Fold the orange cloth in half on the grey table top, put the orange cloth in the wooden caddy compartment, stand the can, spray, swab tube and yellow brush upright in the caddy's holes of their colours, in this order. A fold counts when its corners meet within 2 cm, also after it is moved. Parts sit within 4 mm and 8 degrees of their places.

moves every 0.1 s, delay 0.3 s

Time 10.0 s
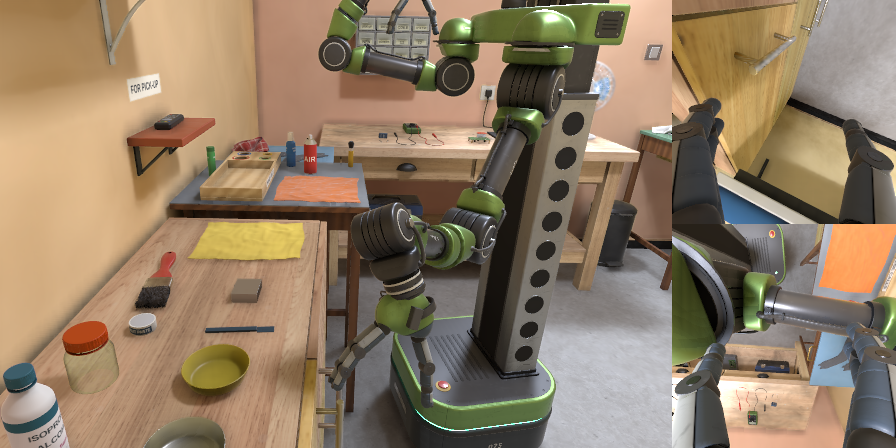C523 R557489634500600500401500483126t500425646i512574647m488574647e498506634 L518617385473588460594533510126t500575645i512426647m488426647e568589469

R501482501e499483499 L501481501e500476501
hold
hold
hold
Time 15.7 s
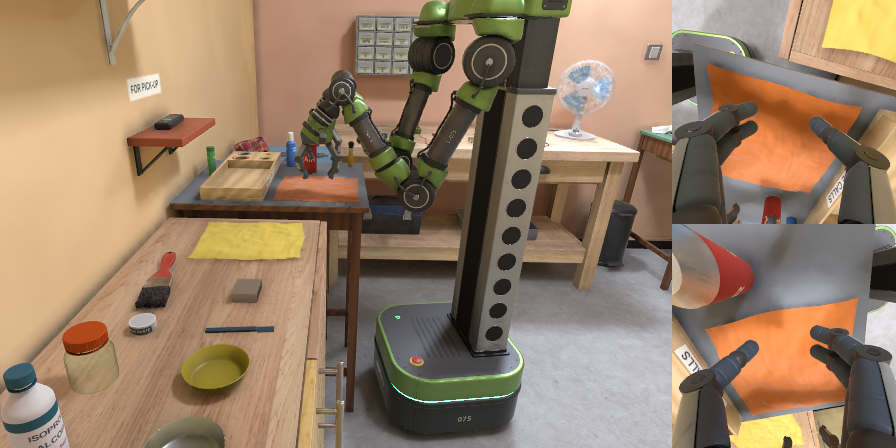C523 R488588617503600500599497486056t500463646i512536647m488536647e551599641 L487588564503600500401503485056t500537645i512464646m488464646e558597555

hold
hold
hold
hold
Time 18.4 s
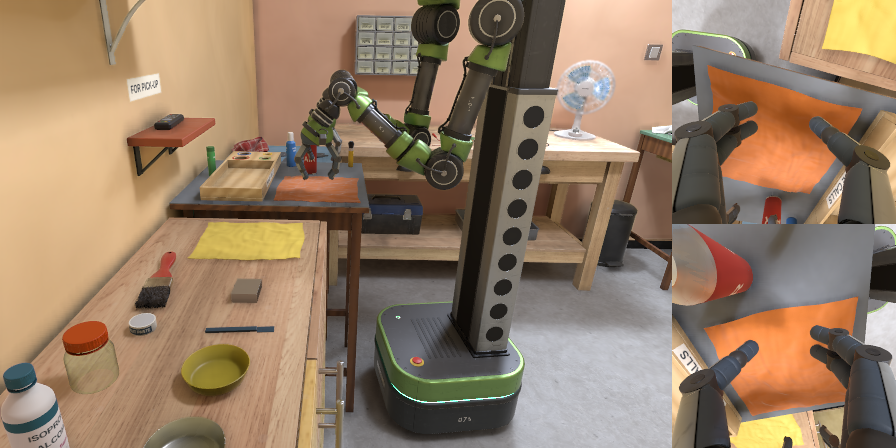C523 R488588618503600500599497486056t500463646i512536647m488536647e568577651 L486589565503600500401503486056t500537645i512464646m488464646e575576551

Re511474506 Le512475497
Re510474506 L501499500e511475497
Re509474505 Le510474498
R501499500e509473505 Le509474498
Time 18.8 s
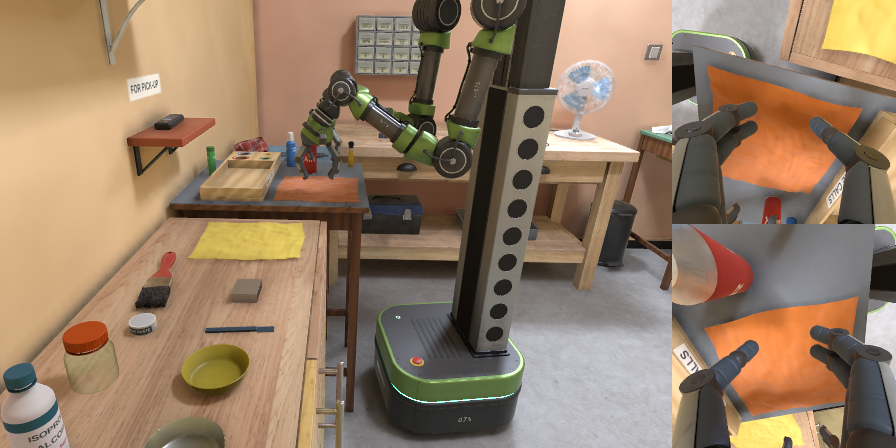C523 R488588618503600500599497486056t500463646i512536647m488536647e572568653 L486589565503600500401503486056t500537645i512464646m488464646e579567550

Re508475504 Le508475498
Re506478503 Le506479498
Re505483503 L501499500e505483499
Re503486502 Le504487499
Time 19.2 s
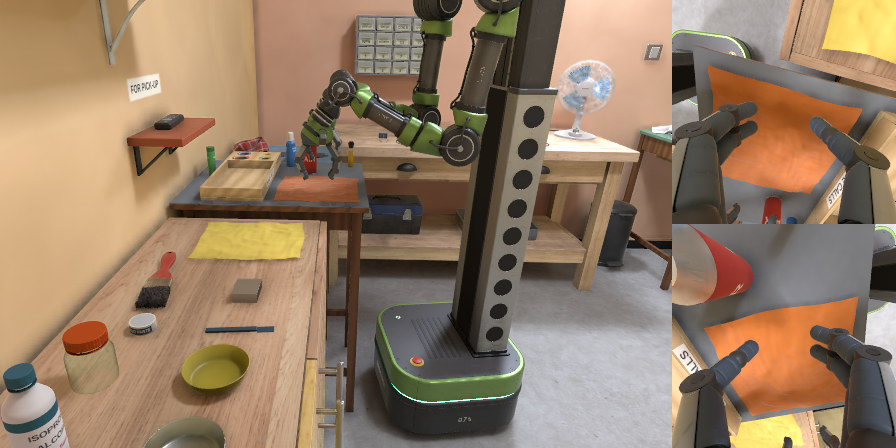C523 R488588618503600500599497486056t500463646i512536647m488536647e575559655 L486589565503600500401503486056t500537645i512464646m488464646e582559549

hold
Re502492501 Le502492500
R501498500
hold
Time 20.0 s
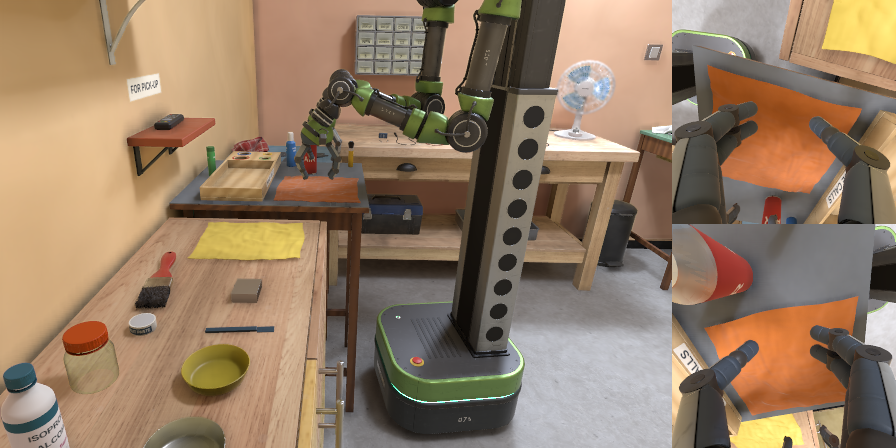C523 R488588618503600500599497486056t500463646i512536647m488536647e577553656 L486589565503600500401503486056t500537645i512464646m488464646e584553549

R502530503508491499500 L504529500500507501500
R502537503508491499500 L503535499500508501500
R502536503506493500500 L503535500501506501500
R501530502503496500500 L502529500
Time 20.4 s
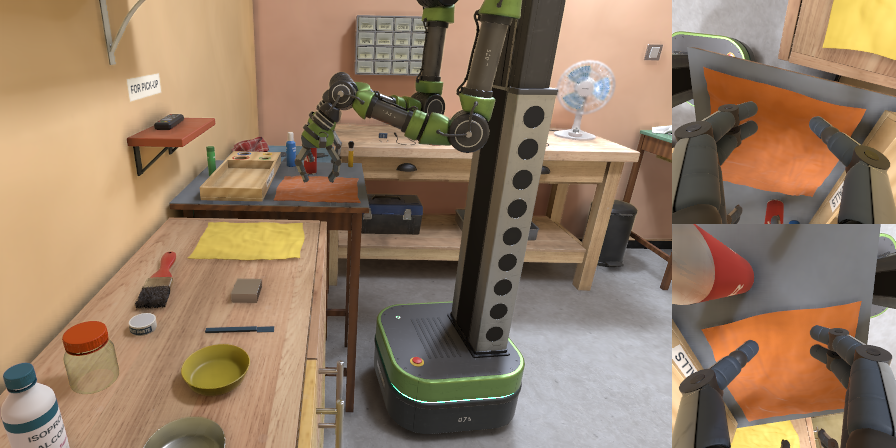C523 R488593618503600504600497491056t500463646i512536647m488536647e578553656 L486593565502600500401502490056t500537645i512464646m488464646e586553548

R501521501 L501521500
R501514500 L501514500500501501500
R501508500 L501508500
hold
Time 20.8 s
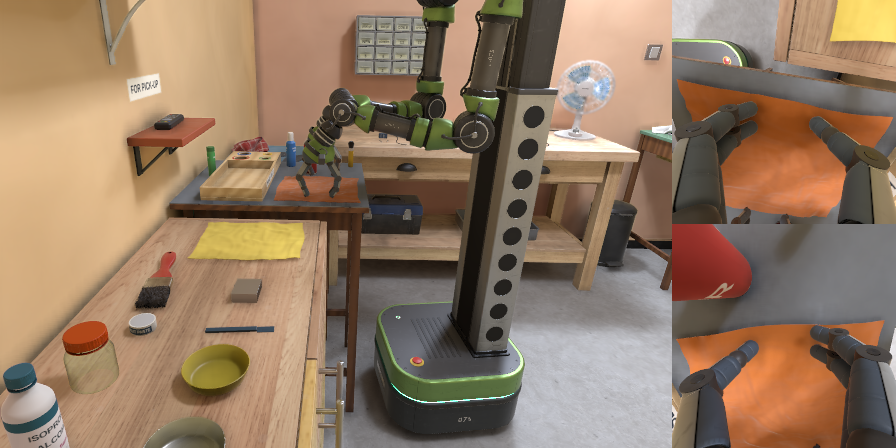C523 R488604619503599510600497497056t500463646i512536647m488536647e578553656 L487604565501600500400501495056t500537645i512464646m488464646e588553548

R502503500t500499500
Lt500501501i500501501
hold
Lm500500501
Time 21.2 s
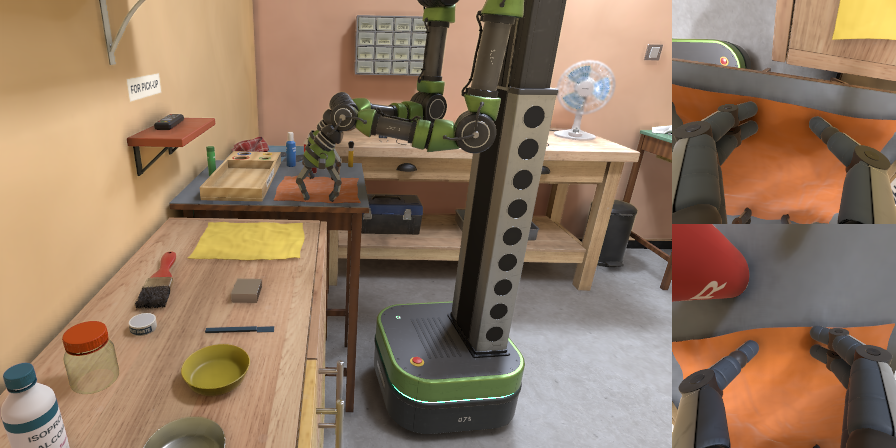C523 R488605619503599510600498497056t500463645i512536647m488536646e578553656 L487605565500600500400500495055t500536645i512464646m488464646e589553548

R501503500t500508500i500491500m500492500 Lt500492500i500508500m500508500
Rt500512500i500488500m500488500 L502503500t500488500i500512500m500512500
Ri500488500 L501502500500500499500m500512500
Rt500512500i500487500m500501500 Lt500502500i500499500m500512500
Rt500512500i500488500m500501500 L502503500m500512500
R501503500501500499500t500512500i500487500 Lm500512500
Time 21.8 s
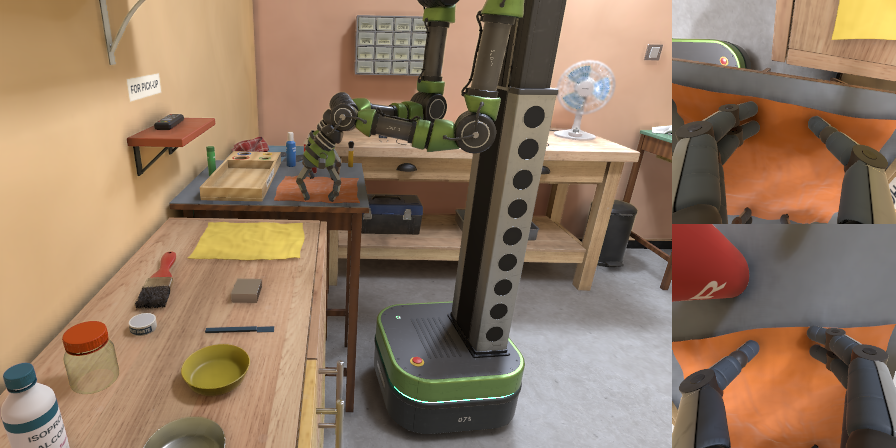C523 R488605619503599510600498497047t500468646i512528647m488534647e578553656 L487605565500600500400500495046t500532646i512467647m488471647e588553548

Rt500513500i500494500 Lt500497500i500502500m500501500
Rt500511499 Lt500490498i500509499m500505498
R503503501500500498500t500508497i500495498m500492499 L500502500t500483496i500514498m500508496
Rt500513494i500489496m500486498 L501502500500500499500t500482495i500514497m500511496
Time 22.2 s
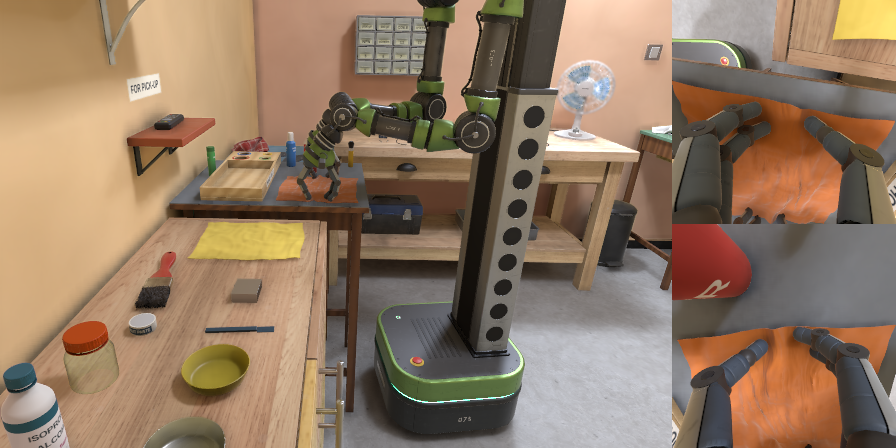C523 R487605619502599510600498498032t500476646i512515647m488536647e578553656 L487605565501600500400501495042t500532645i512466646m488480647e589553548

R504503501500500497500t500517493i500486495m500483497 Lt500486496i500513497m500510497
Rt500512495 Lt500491498i500513498m500508498
Rt500508497i500493497m500486497 Lt500494499i500509499m500506499
R500501501500500499500i500492497m500490498 Lt500495499i500507499m500505499
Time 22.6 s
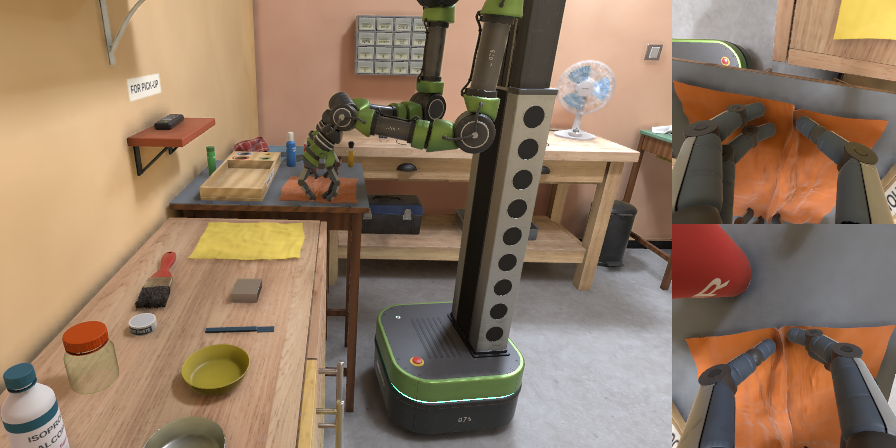C523 R488605619504599510600496498015t500487643i512508645m488531646e578553656 L487605565502600500400502495017t500516642i512476645m488488644e588553548

R500501501t500507498 Lt500495499i500505499m500505499
Ri500491497 L501500500t500496499i500505499m500505499
R501501500t500508497i500490497m500497500 L501501500t500496500m500504500
R501502500 Li500504500m500504500
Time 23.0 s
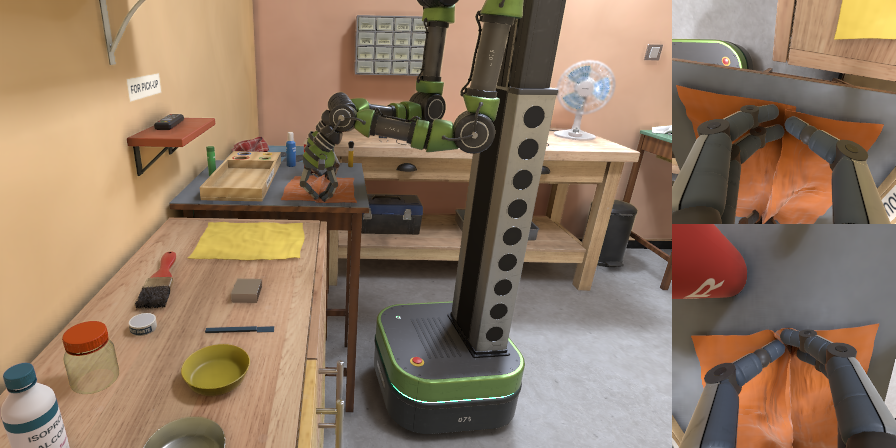C523 R488606619506599510600494498002t500493641i512505644m488518644e577553656 L487605565502600500400502495000t500509640i512488643m488495642e588553548

Rt500508497 L501501500t500496500m500504499
Ri500489496m500497500 Lt500496499i500503500m500506499
Rt500509497 Lt500495499i500503500
Rm500497499 Li500503499m500507498
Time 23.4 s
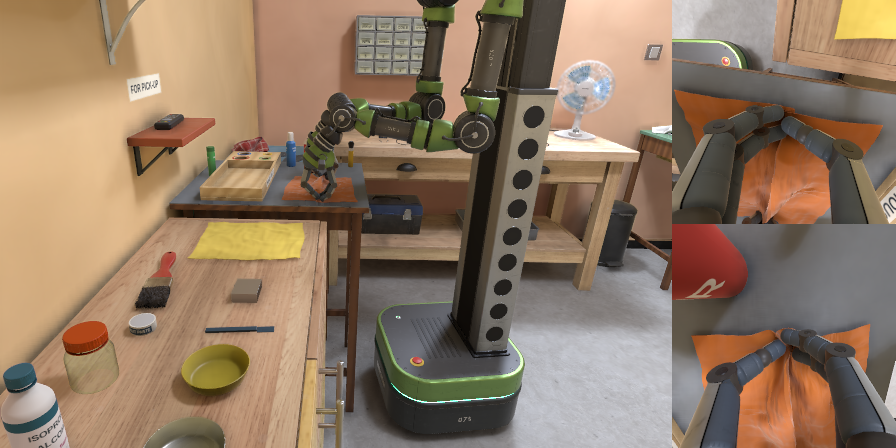C523 R488606619506599510600494498000t500493642i512505645m488515644e577553656 L487606565501600500400501495000t500506640i512492643m488497643e588553548

Rt500509496i500488495 Li500503500
Rm500497499 Lt500497499i500501500m500506498
Ri500488495 Lt500499500i500500501m500504499
Rt500508497i500488496 Lt500500501i500498501m500503500
Lt500501501m500502500
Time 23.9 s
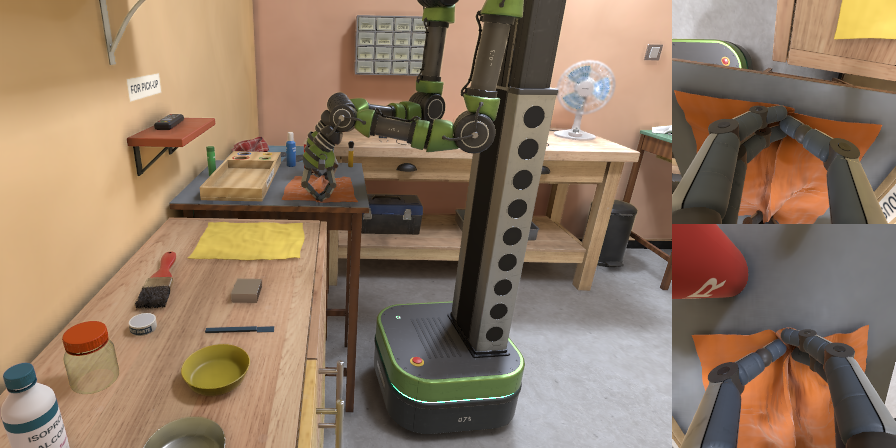C523 R488605619506599510600495498000t500494643i512505646m488515644e577553656 L487605565501600500400501495000t500505642i512494644m488498644e588553548

Rm500498500 Lt500502501i500497501m500501500
Rt500508497 L501501500t500512503i500489502m500490502
Rt500507497i500489496m500499500 L501500500t500526504i500476503m500478503
Rt500506498i500490497m500501500 Lt500533504i500470502m500464502
Rt500505498i500491497 L500500500t500533503i500472501m500465501
Rt500504499m500502501 Lt500525500i500477500m500469499
Rt500503499i500493498m500502501 L501501500t500519499i500483499m500477498
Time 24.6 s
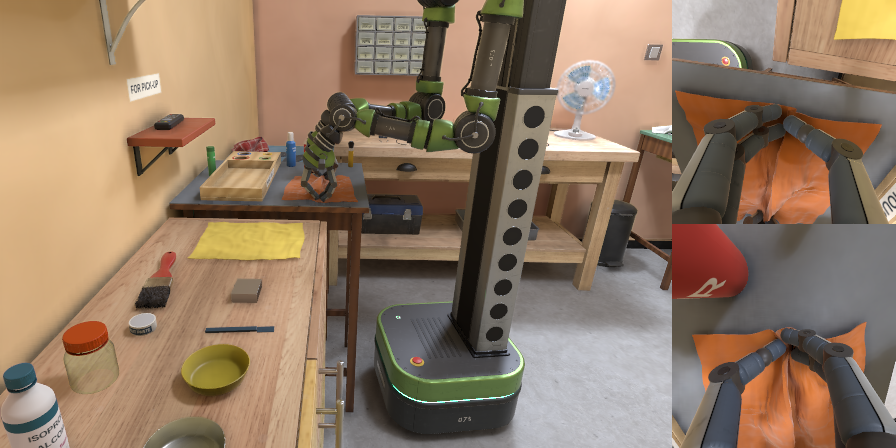C523 R488605619506599510600495498000t500493643i512505646m488514644e577553656 L487605565501600500400501495014t500515643i512481646m488488646e588553548

Lt500515499i500490499m500490498
Rt500502500m500502501 Lt500509499i500494499m500499500
Ri500494498 Lt500492500i500506500m500508501
Rt500501500m500503501 L500499500t500481499i500514500m500514501
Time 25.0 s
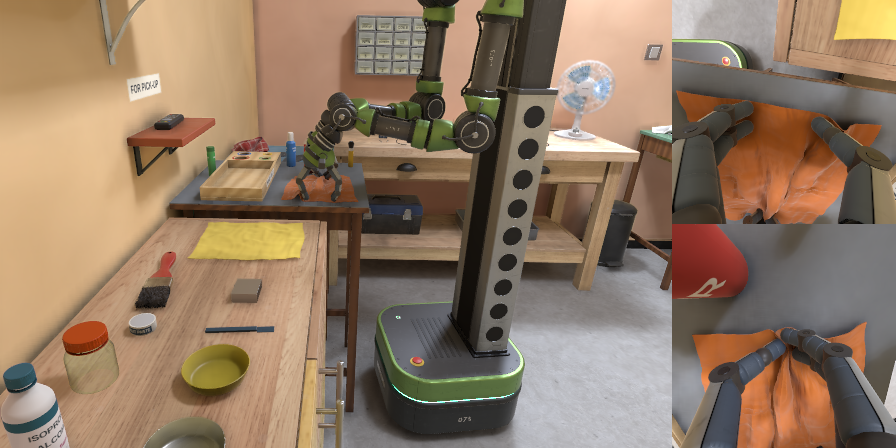C523 R488605619506599510600495498000t500493643i512505646m488516645e577553656 L487605565502600500400502495072t500543645i512456646m488453646e588553548

Ri500495499 L500498500t500476498i500518500m500516500
Rt500500501m500503501 L501496500i500514499
Rt500499501i500496499m500504501 L500494500t500489499i500511499m500510499
L501492500i500507500
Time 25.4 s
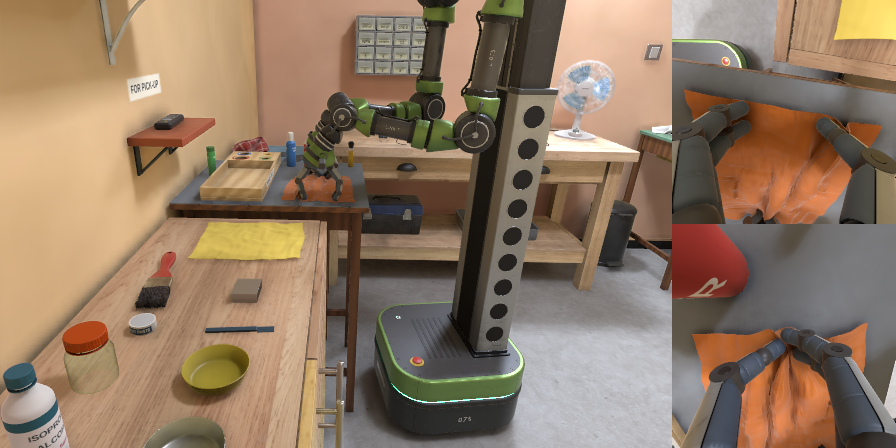C523 R488605619506599510600495498001t500493644i512505647m488516645e577553656 L487605565502600500400502495059t500536644i512460646m488461646e588553548

L501492501t500499501m500504500
L501492501t500508503i500498502m500499502
Rt500498501 L501493501t500517502i500488501m500490501
Ri500497499m500503501 L500494500t500517502i500487501m500488501
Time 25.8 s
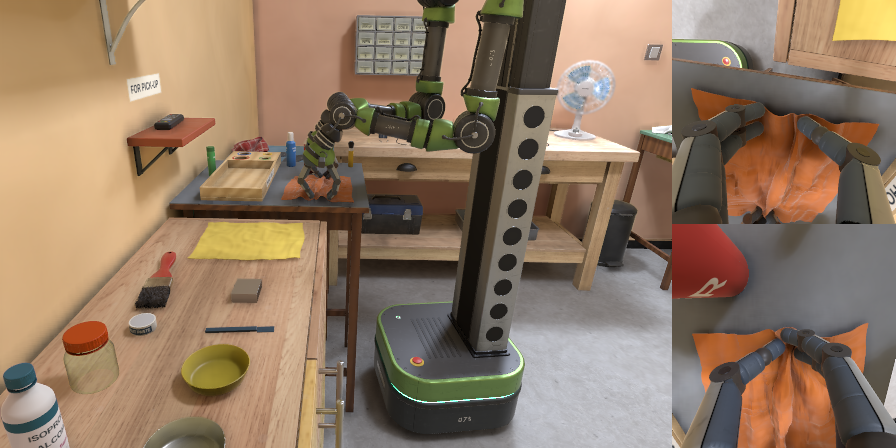C523 R488605619506599510600495498002t500493644i512505647m488518645e577553656 L487603565502600500400502495032t500522643i512473645m488472645e588553548

Lm500491500
Lt500505500m500495500
hold
hold
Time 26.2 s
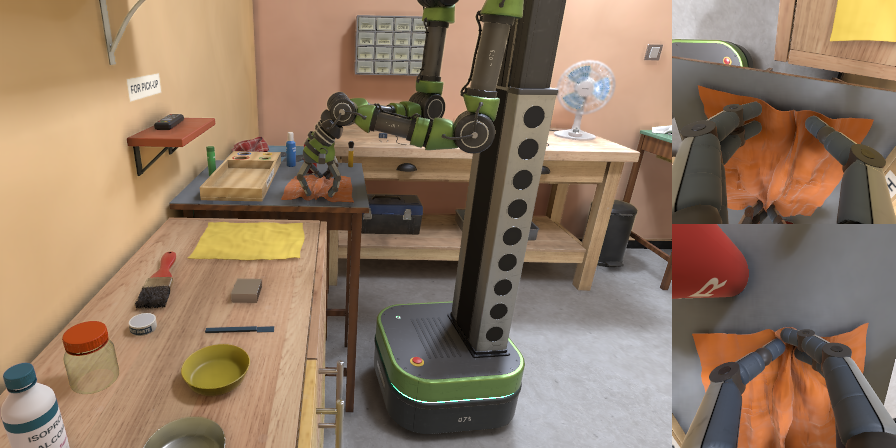C523 R488605619506599510600494498002t500493644i512505647m488518645e577553656 L487601565502600500400502495056t500537645i512464647m488464647e588553548

L500500505t500498500i500502500m500502500
L500502509t500495500i500505500m500505500
L500504512
L500506511t500495500i500505500m500505500
L500507507t500499500i500501500m500501500
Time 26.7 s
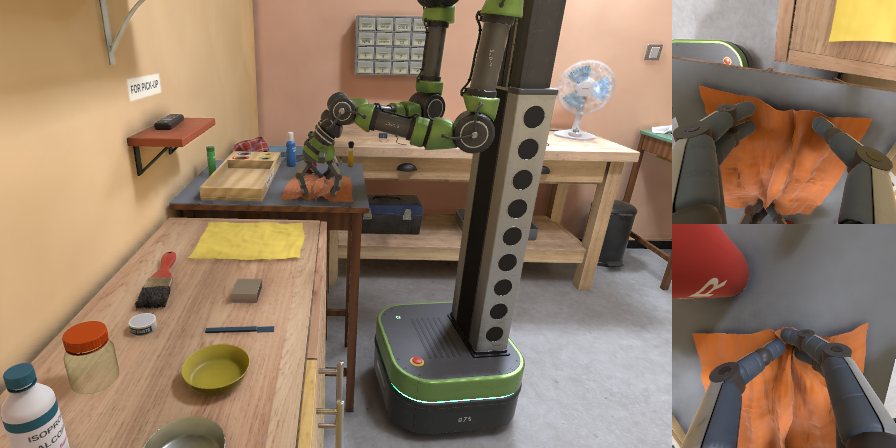C523 R488605619506599510600495498002t500493644i512505647m488518645e577553656 L487601566502600500400502495060t500539645i512462647m488462647e588553548

L500508504500500501500t500495499i500504499m500504499
L500507501t500497500i500503500m500503500
L500506501t500495499i500504499m500504499
L501504500t500500501i500501500m500501500
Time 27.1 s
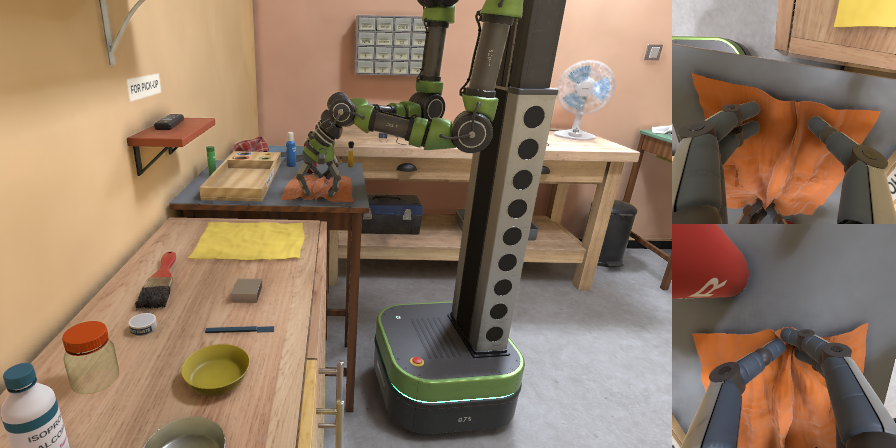C523 R488605619506599510600495498002t500493644i512505647m488518645e577553656 L487603569502600500400502495051t500535645i512466647m488466647e587553548

hold
hold
L501502500t500497500i500503500m500503500
Lt500488500i500511500m500511500
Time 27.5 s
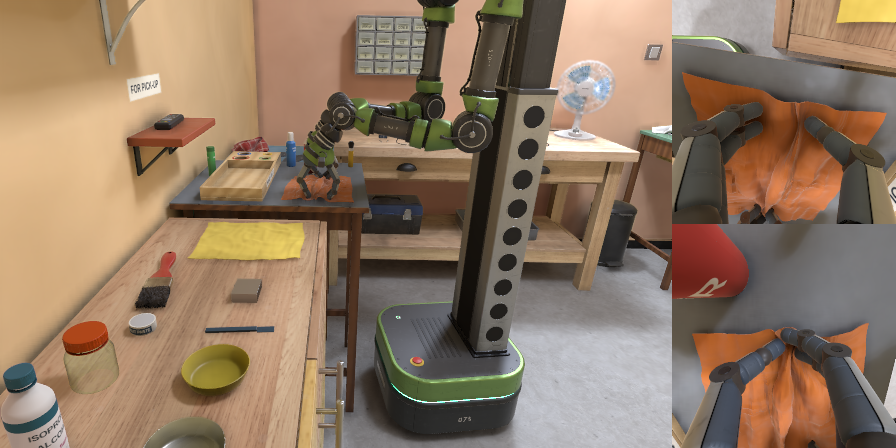C523 R488605619506599510600495498002t500493644i512505647m488518645e577553656 L486605569501600500400501495044t500531645i512469646m488470646e587553548

L501502500500500499500
Lt500497500i500511500m500511500
L502502500t500504499i500511500m500511500
Lt500495499i500501500m500501500
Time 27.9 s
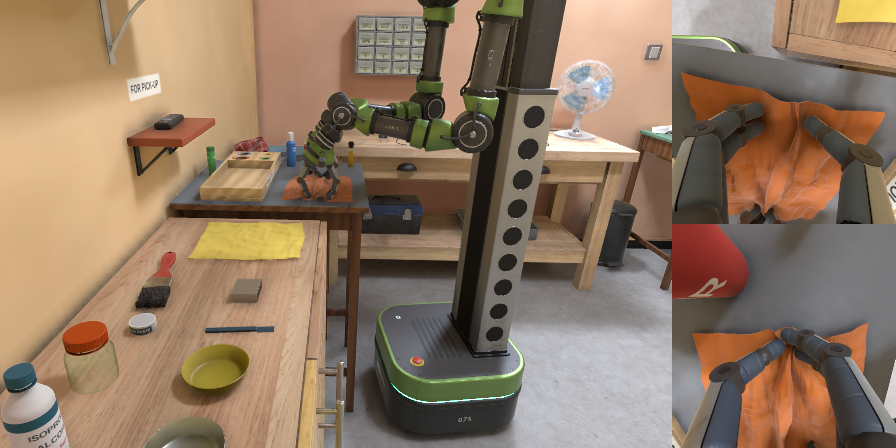C523 R488605619506599510600495498002t500493644i512505647m488518645e577553656 L486605569500600500400500495037t500528646i512474646m488475646e587553548

Lt500488497i500503498m500503498
L501501500500500499500t500481495i500506497m500505497
Lt500482494i500509497m500509497
Lt500488496i500508498
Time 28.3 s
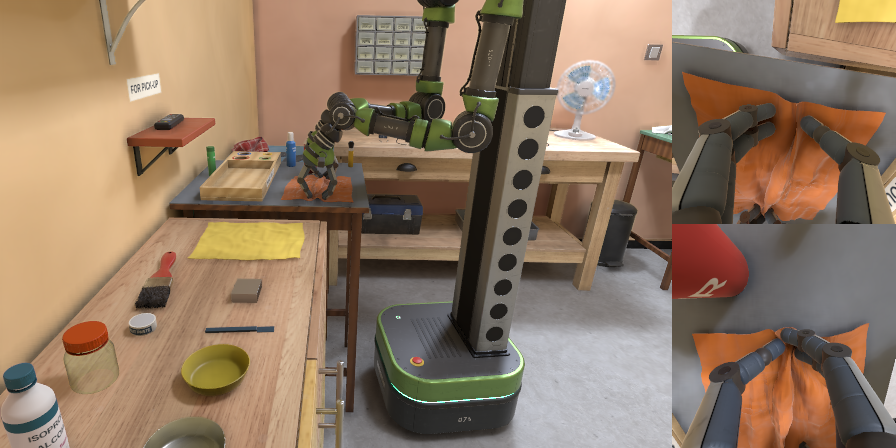C523 R488605619506599510600495498002t500492644i512505647m488518645e577553656 L486605569501600500400501495026t500526645i512483646m488484646e587553548

L500500501t500493498i500507498m500507498
Lt500495499i500506499m500505499
L501501500t500495499m500505499
L501501500t500495499i500506499
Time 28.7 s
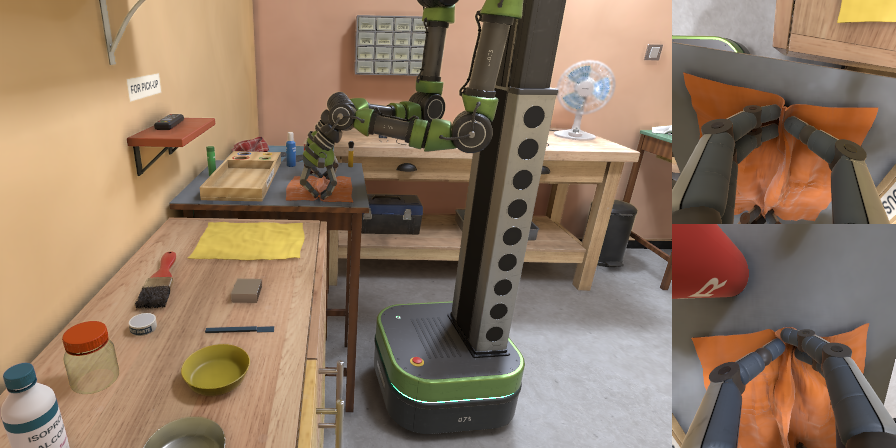C523 R488605619506599510600494498002t500492644i512505647m488518645e577553656 L487605569502600500400502495000t500507640i512490644m488491643e587553548

Lt500494499m500505499
Lt500494498i500507498m500505499
Lt500493497m500506498
Lt500493497i500508497m500507498
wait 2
Rt500501499i500494498m500500501 Li500508497
R501503500t500507497i500490496m500496499 L501502501t500492497
Rt500512494i500486494m500492497
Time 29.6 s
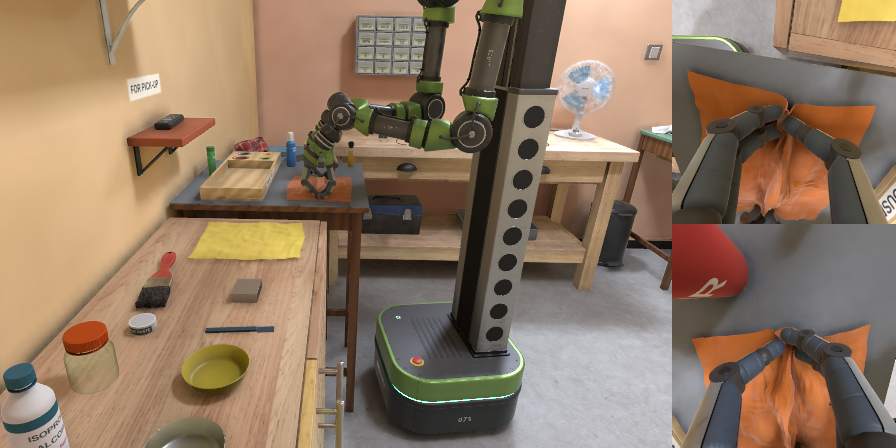C523 R488605619506599510600494498002t500492644i512505647m488518645e577553656 L487605569502600500400502495000t500506642i512491645m488493644e587553548

R501503500t500513494i500486493m500491497
Rm500493498 L500501501i500509497m500507497
R501501500
R501500500 L501499501
R502498500i500485494 L501497501
R503489500 L503488500t500492496m500508497
R505477500 L505477499
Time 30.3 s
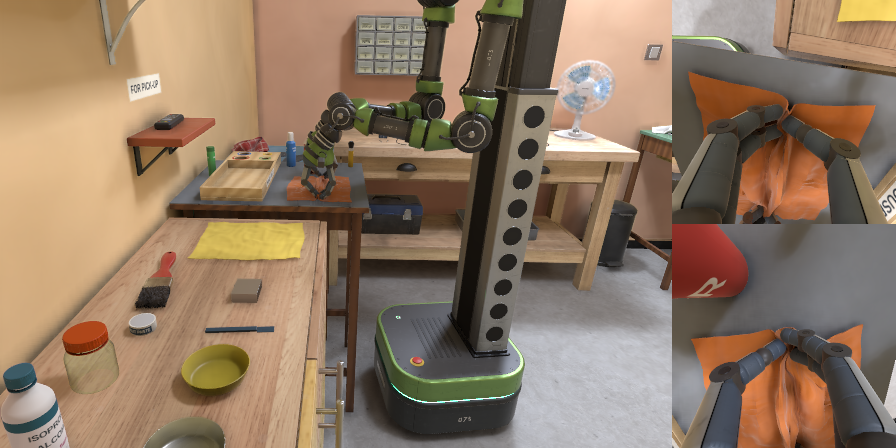C523 R488605619506599510600494498000t500493644i512505647m488513644e577553656 L487605569502600500400502495000t500506642i512491645m488492645e587553548

R508464499501500501500 L509464497
R513456499503500501500t500512494 L514457496t500491496
R520453498505499501500 L521454495
R526453497508499501500 L528455494500499499500
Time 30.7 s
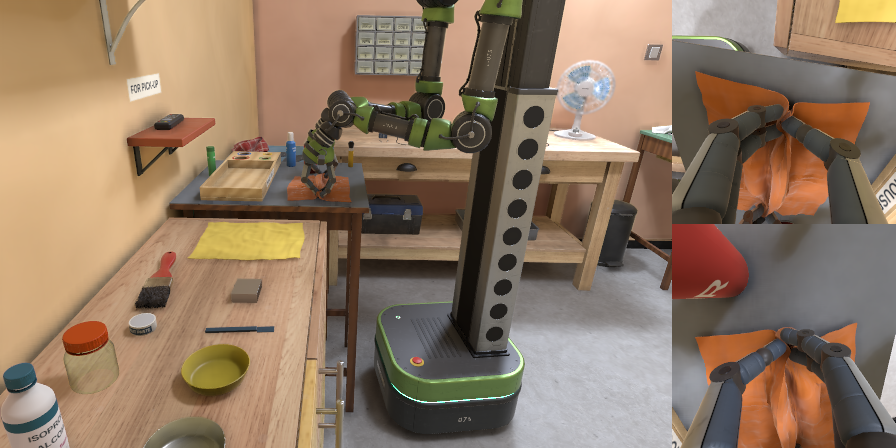C523 R489601619506599510600494498000t500494644i512505647m488511644e578553656 L487601569502600500400502495000t500506642i512491645m488493645e588553548

R533457496510499501500 L535458493
R538462496511499501500 L540463492
R544472496510499500500 L545474493500499499500
R544485497507499500500 L544486494
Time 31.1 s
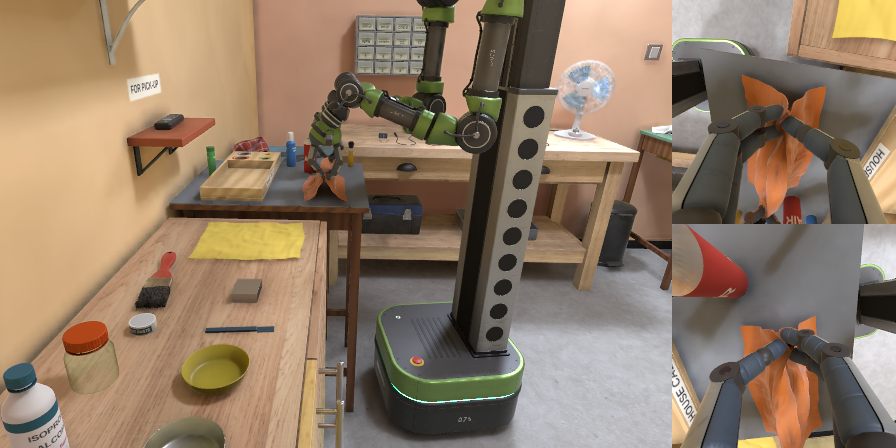C523 R495586618504599516600496498000t500494643i512505647m488511644e579553657 L494586568501600500400502495000t500506642i512491645m488493645e592553547

R526504499m500497499 L527505497
R503522501502500500500 L504521498
R479534501 L480533500
R464539501 L465539500
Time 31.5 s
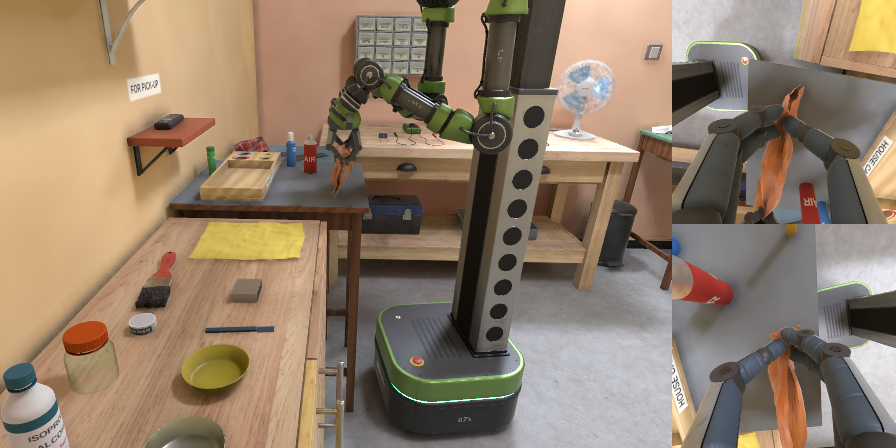C523 R508577617503596526600498499000t500494643i512505647m488512644e582553660 L508578565502600501400502494000t500506642i512491645m488493645e603552544

R456540501 L457540500
R453539501 L453540500
R452537502 L451537500
R451533502 L450533500
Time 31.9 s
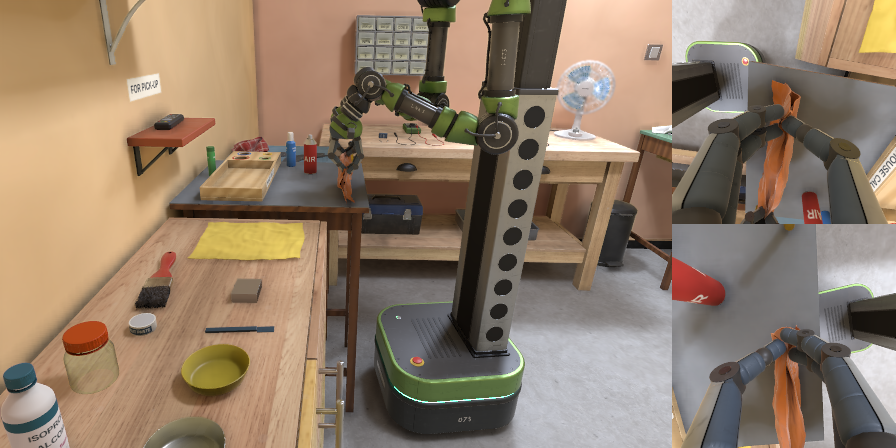C523 R503587617503596528600497499000t500494644i512505647m488512644e580553657 L502587565503600501400503494000t500506642i512491645m488493645e598553546

R451525502 L451524500
R452516502 L452516500
R458508502 L458508500
R465503502 L465503499
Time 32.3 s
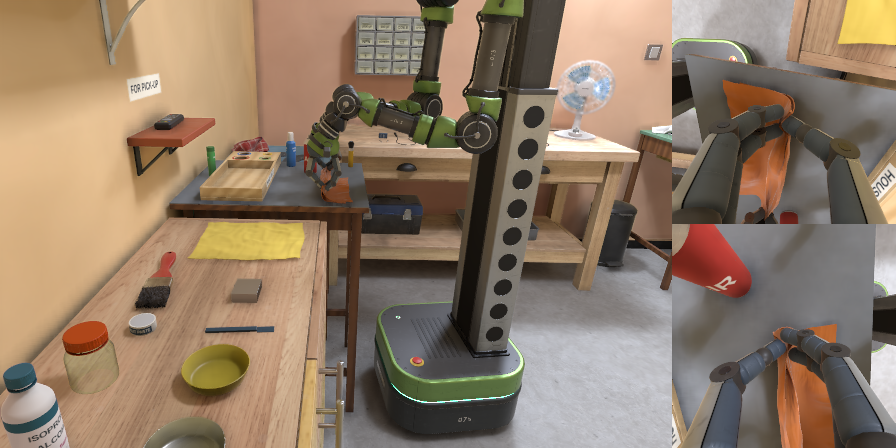C523 R487599617503596528600497499000t500494644i512505647m488512644e571553651 L486599565503600501400503494000t500506642i512491645m488493645e584553549

R478501501 L478500499
R489500501
hold
hold
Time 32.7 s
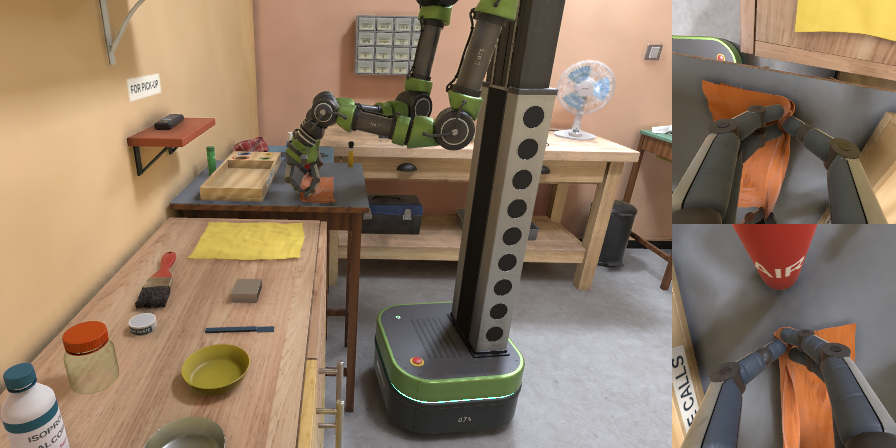C523 R473602617503596528600497499000t500494644i512505647m488512644e562551647 L473602566503600501400503494000t500506642i512491645m488493645e573551551

hold
hold
Rt500509495i500488494m500499499 L499500500t500494497i500506497m500505497
R500499501t500496499i500503498m500507501 Lt500507501i500495500m500494500
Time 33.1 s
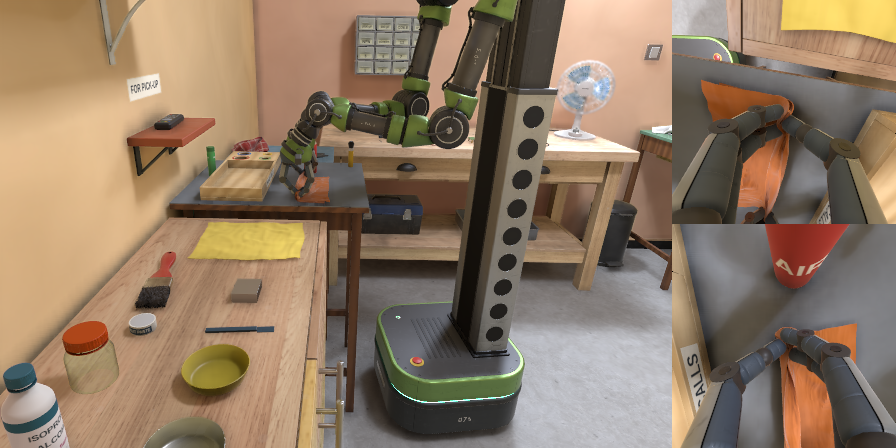C523 R472602617503596528600497499000t500494644i512505647m488512644e562551646 L471602566503600501400503494000t500506642i512491645m488493645e573551551

Rt500480502i500520500m500516503 L500499500t500521503i500482502m500481502
Rt500475503i500525500m500518503 Lt500525503i500478502m500477502
R500499501t500477502i500524500 L501498500t500520502
R500498500t500488501i500514500
